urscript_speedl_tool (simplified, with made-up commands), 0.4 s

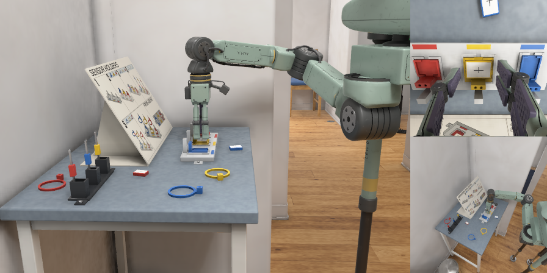R -17 314 1233, 0 100 0, -8 0 -100, 56. Base. Camera 369, -1 26 97, 100 2 0

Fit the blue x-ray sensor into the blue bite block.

speedl(in_tool([0.000, 0.000, -0.036, 0.00, 0.00, 0.00]), a=5)
rq_move(136)
set_base([0.000, 0.000, 0.000])
